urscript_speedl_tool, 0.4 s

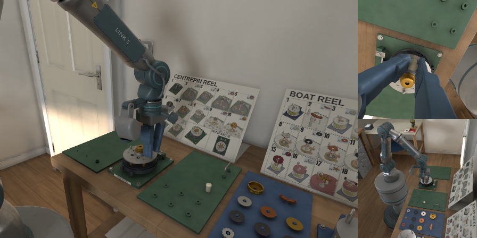R -70 346 570, -1 100 -2, -55 -2 -84, 15. Base. Camera 431, 3 37 93, 100 -7 0

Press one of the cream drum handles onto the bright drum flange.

speedl(in_tool([-0.001, -0.001, 0.016, 0.00, 0.00, 0.00]), a=5)
rq_move(225)
set_base([0.000, 0.000, 0.000])
